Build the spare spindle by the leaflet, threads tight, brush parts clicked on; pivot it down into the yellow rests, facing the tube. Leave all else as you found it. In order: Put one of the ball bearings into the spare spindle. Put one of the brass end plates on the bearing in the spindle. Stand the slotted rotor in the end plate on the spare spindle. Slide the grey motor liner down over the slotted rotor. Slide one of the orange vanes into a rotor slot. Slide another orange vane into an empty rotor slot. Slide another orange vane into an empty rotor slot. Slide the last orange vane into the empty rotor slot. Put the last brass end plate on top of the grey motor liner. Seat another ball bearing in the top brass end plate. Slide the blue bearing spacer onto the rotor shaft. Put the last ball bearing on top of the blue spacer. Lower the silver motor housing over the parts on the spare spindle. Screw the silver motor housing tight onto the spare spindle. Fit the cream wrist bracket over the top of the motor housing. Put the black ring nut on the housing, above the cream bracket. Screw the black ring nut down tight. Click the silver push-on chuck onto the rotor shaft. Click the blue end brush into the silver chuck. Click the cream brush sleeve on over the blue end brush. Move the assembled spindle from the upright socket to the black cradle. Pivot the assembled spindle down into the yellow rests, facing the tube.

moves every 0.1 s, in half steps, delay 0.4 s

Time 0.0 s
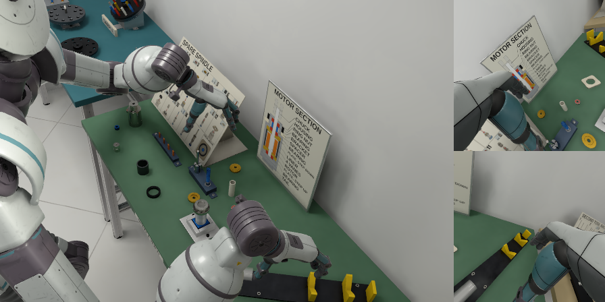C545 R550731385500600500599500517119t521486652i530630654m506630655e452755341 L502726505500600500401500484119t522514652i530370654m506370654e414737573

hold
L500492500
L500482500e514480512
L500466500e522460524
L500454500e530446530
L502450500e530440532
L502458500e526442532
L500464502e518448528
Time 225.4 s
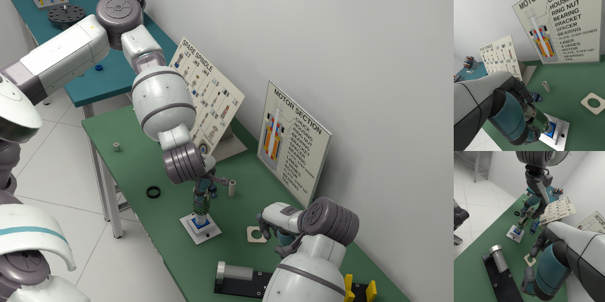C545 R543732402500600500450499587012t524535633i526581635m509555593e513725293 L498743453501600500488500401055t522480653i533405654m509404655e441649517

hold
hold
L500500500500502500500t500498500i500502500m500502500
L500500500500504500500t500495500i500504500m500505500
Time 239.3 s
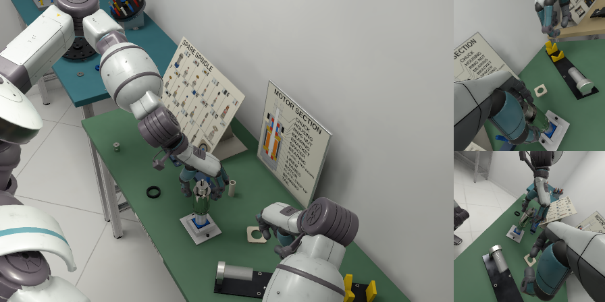C545 R543732403500600500450499587012t524535633i526581635m509555593e513725293 L498743453499600498402499479055t522480654i534405654m509405654e409656541

Re497490497 L501496498506410502500
L497500497505418504500e576486436
L498500499505428504500e562456435
L498504499503444505500e547448440
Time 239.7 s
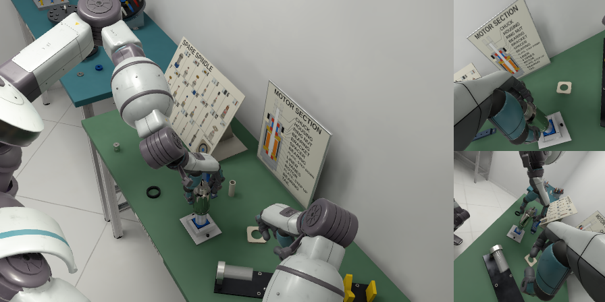C545 R543732403500600500450499587012t524535633i526581635m509555593e513726294 L498743453500600498430498428055t522480654i534404654m509405654e423657533

L500498500502460504500
L498500499502466504500e523476469
L499500502500470503500e518468468
L500500500502484501500
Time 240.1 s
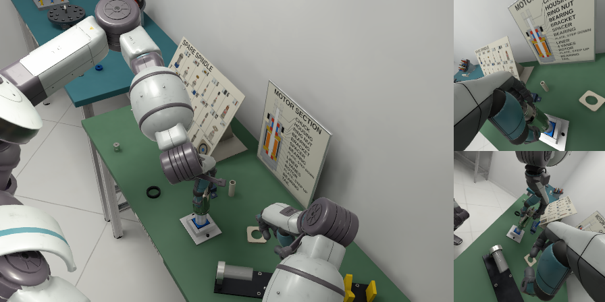C545 R543732403500600500450499587012t524535633i526581635m509555593e513725293 L498743453501600499480499402055t522480654i534404654m509405654e438653521

L498500499
hold
L500500500
Lt500498499i500502500m500501500
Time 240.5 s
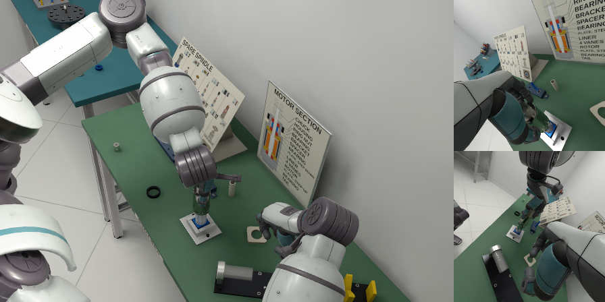C545 R543732403500600500450499587012t524535633i526581635m509555593e513725293 L498743453500600500504500400055t522480654i534404654m509405654e443646514

Lt500495499i500504500m500504500
L500500500500502500500t500495500i500504500
L500500500500504500500i500505500m500504500
L500500500500504500500t500497500i500504500m500504500
L500500500500504500500t500496500i500504500m500504500
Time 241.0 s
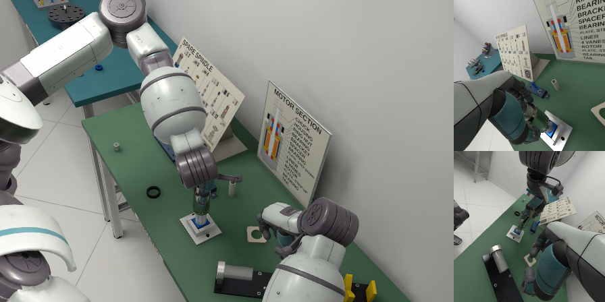C545 R543732403500600501450499587012t524535633i526581635m509555593e513725293 L498743453500600500504500400054t522480653i534405654m509405654e443645513

L500500500500508500500t500501500i500504500m500501500e496494502
L500500500500522500500t500497500i500501500e489488507
L500500500500542500500t500491498i499503499m500503499
L500500500498566499500t500485497i499505499m500506498e462484531
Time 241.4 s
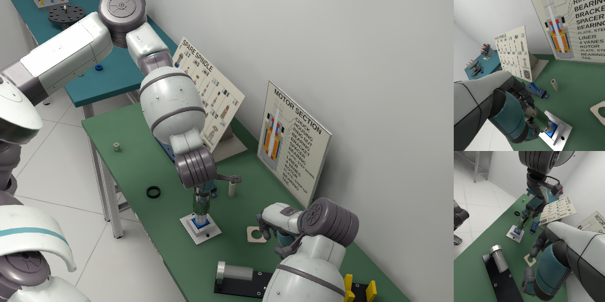C545 R543732403500600501450499587012t524535633i526581635m509555593e513725293 L498743453500600500502500400044t522475653i534411654m509410654e443645513

L500500500498582499500
L498498499498588499500i499506499m500507499e434482552
L500498500497590497500t501487498
L500498500497592497500e414498564
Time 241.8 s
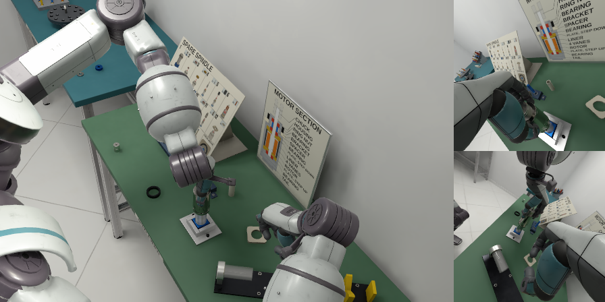C545 R543732402500600501450499587012t524535633i526581635m509555593e513725293 L498743453499600500485500401043t522474653i534412654m509410654e441644514

L499498502497592497500m500507498e408498561
L497498500496590499500
L500498500496590499500e414506551
L500498500496588499500e428498537
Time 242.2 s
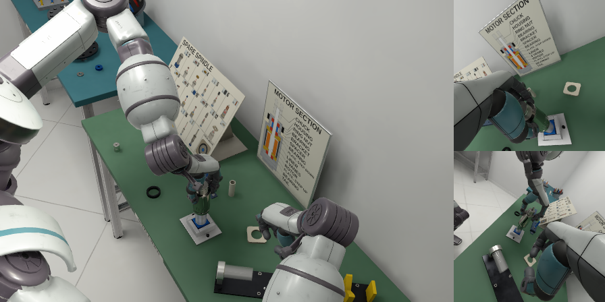C545 R543732403500600501450499587012t524535633i526581635m509555593e513725293 L498743453499600501430500429041t522473653i533412654m509411654e428641524

L499498502496582499500e446480518
L500498500496566499500
L501498498496548499500
L501498498496538499500e498460483
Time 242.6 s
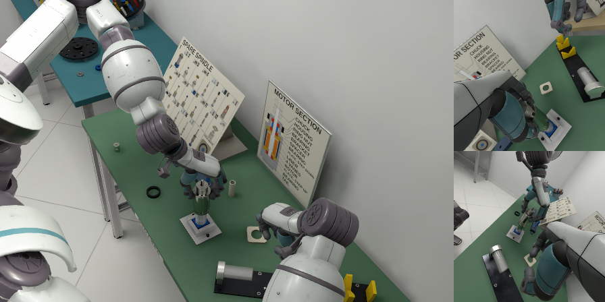C545 R543732403500600501450499587012t524535633i526581635m509555593e513725293 L498744453499600502401499488041t522473653i533412654m509411654e411640535

L500498500497536500500
L500498500497536500500e508464478
L503498500498536499500e498512506
L503498500500536500500e490564534
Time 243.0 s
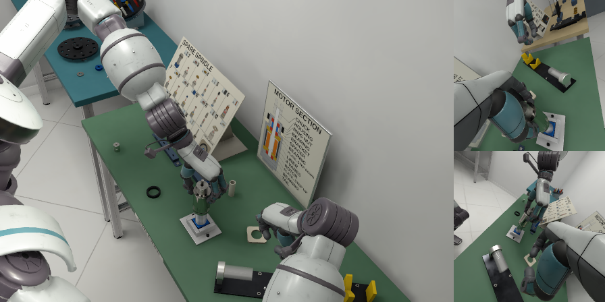C545 R543732403500600501450499587012t524535633i526581635m509555593e513725293 L498744453499600501409499541041t522473653i533412654m509411654e404633535

L502498501500536500500e485594547
L500498503497536500500
L500498503497540500500t499486497
L500498500498550499500
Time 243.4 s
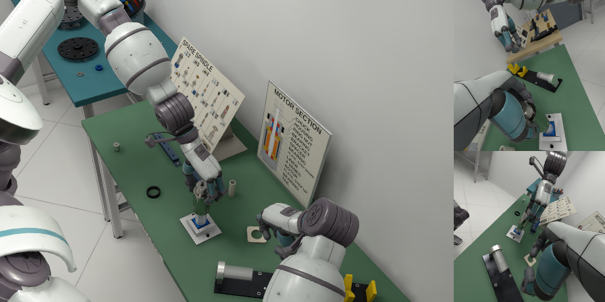C545 R543732402500600501450499587012t524535633i526581635m509555593e513725293 L498744452500600500421499561041t522473653i533412654m509411654e405630534

L500498500500560500500
L502498501500554500500
L503498500499540502500e523540498
L500498500499532502500
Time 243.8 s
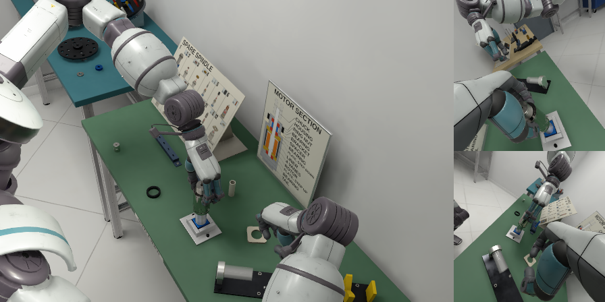C545 R543732403500600500450499587012t524535633i526581635m509555593e513725293 L497744453499600500440500580041t523473653i533412654m509411654e402649542

L498498499500530500500
L500498500500520500500
hold
L500498500502502501500
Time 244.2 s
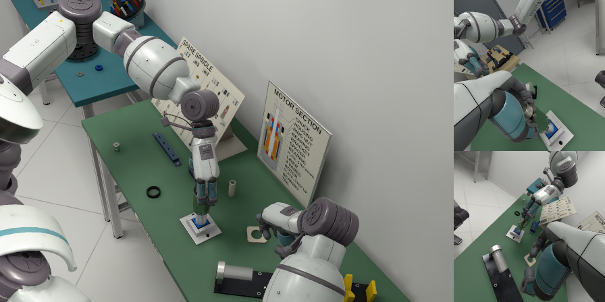C545 R543732403500600500450499587012t524535633i526581635m509555593e513725293 L498744453500600500474500596041t522473653i533412654m509411654e406662543

Le505496497
Lt498487498i500506499
Lt499490498i500505499m500505498
Lt500496500i500502500m500502500
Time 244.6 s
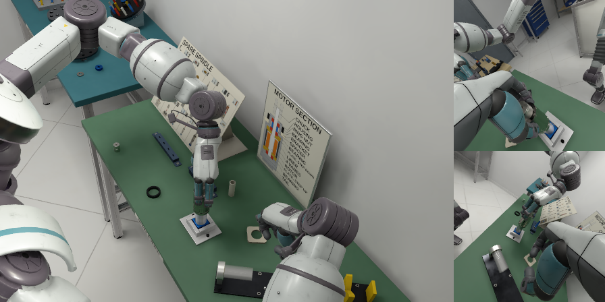C545 R543732403500600500450499587012t524535633i526581635m509555593e513725293 L498744453500600499488501599041t522473653i533412654m509411654e409666543

L500498500500498500500t501500500i499499500m500499500
L500498500500496500500t500501500
L500500500500494500500i499499500m500499500
L500500500500480500500t500500499i500499500m500499500e485484506
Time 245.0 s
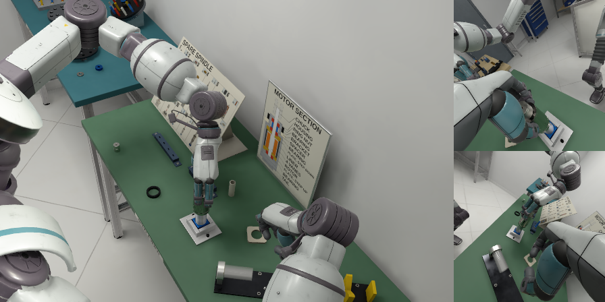C545 R543732403500600501450499587012t524535633i526581635m509555593e513725293 L497744453500600500488500599041t522473653i534412654m509411654e409665542

L500500500500464500500t500501500i500497500m500497500
L500498500500450500500t500504500i500493500m500495500e469452506
L498500499500442500500t500505500m500495500
L498498499500440500500i500496500
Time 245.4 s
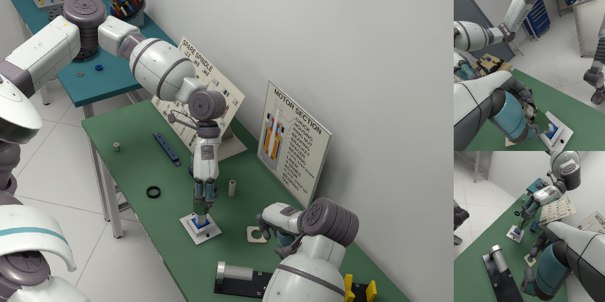C545 R543732403500600501450499587012t524535633i526581635m509555593e513725293 L498743453500600500486500599045t522476653i533411654m509410654e409665543

L498500499500446500500t500501500i500499500e490416481
L501498498501452498500
L500500497501456498500e502422473
L498498499500460500500e497462487
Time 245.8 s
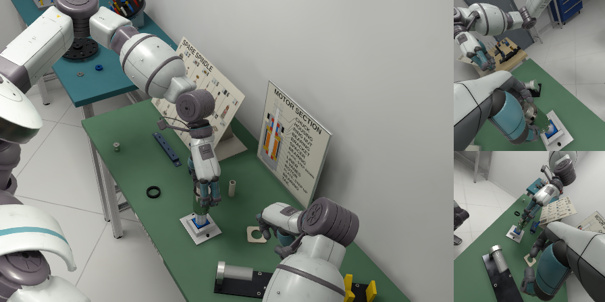C545 R543731403500600501450499587012t524535633i526581635m509555593e513725293 L498743453499600500453499588053t522479653i533405655m509405655e404656543

L497500500500458500500e495514506
L499502502502452501500e490554525
L499502502502448501500e491576529
L502502501501444498500e499576523
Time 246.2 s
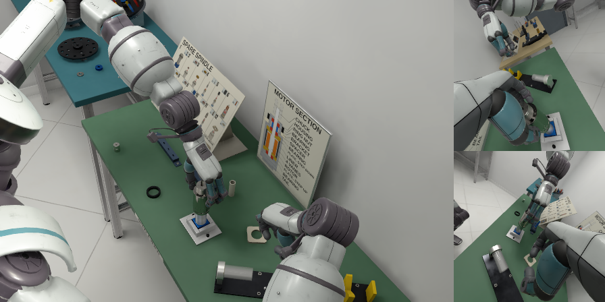C545 R543732402500600501450499587012t524535633i526581635m509555593e513725293 L498743452499600500424499565056t522480653i533404655m509404655e403639538

L503500500501434498500
L503498500503424500500
L501500498504418501500
L500502500504412501500e583500460
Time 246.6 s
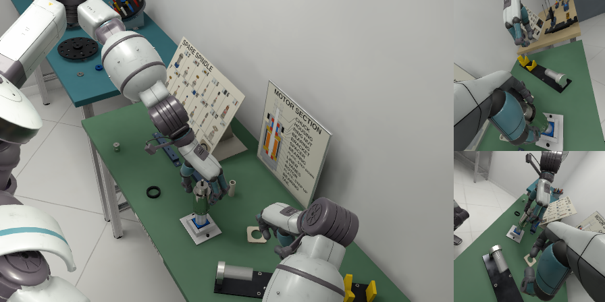C545 R543732403500600501450499587012t524535633i526581635m509555593e513725293 L497744453498600499407498536056t522480653i533404655m509404655e401647542

L500502500504408501500
L501500498504408501500e597496443
L500504500505410504500
L500502500505410504500e589508436
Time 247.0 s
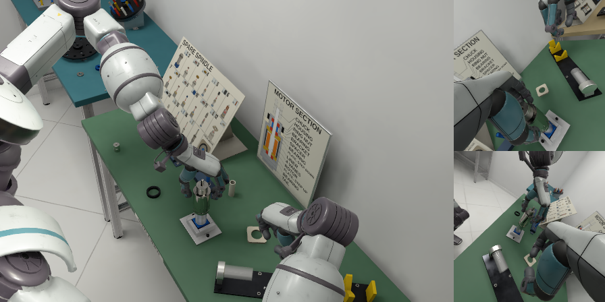C545 R543731403500600500450499587012t524535633i526581635m509555593e513726293 L498743453499600499401499483056t522480653i533404655m509404655e409655541

L498502499505416504500e579496436
L498500499505424504500e566474436
L500496500505440504500e549460444
L498500499503458505500e534456453
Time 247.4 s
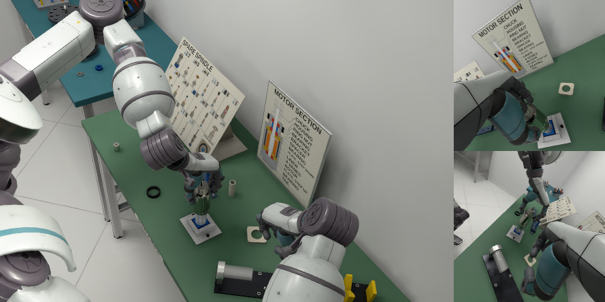C545 R543732403500600500450500587012t524535633i526581635m509555593e513725293 L498743453501600498434499425056t522480653i533404655m509404655e426656531

L498500499502466504500e525458461
L499500502500470503500e518462466
L500498500502480501500
Le506490489
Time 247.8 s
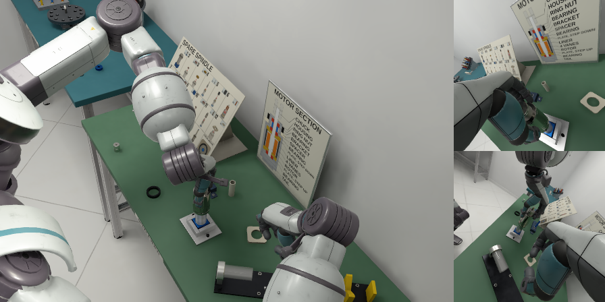C545 R543732402500600500450499587012t524535633i526581635m509555593e513725293 L498743453501600499483500401056t522480653i533404655m509404655e439652519

hold
hold
L499500502499502502500t500498500i500501500m500502500
Lt500495500i500505500m500505500
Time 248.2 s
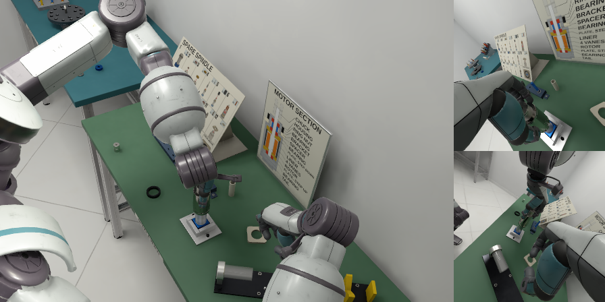C545 R543732402500600500450499587012t524535633i526581635m509555593e513725293 L498743453500600500504500400056t522480653i533404655m509404655e443645512

L500500500500504500500m500505500
Lt499495500i500505500m500505500
L500500500500504500500t499496500i500505500m500505500
L500500500500508500500i500505500m500505500
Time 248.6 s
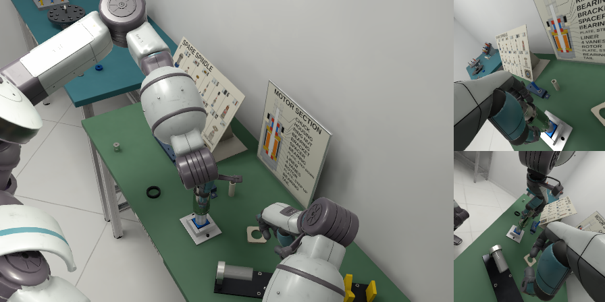C545 R543732403500600501450499587012t524535633i526581635m509555593e513725293 L498743453499600500504500400055t522480653i533404655m509404655e443644512

L500500500500522500500t500502500i500505500m500500499
L500502500498540499500t500497499i500501499m500502499e481484510
L501502498498562499500t500491498i500502499m500504498
L500498497498580499500t501485498i500504499m500507499
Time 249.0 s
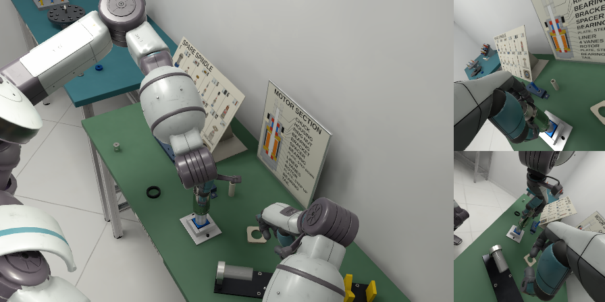C545 R543732402500600501450499587012t524535633i526581635m509555593e513725293 L498743453499600500502500400045t522475653i533410655m509410655e443644512

L498498499498590499500i499506499m500507498e435484550
L497498500497592497500t500486498m500508498
L497498500497590497500i499506499e415494562
L499498502497590497500
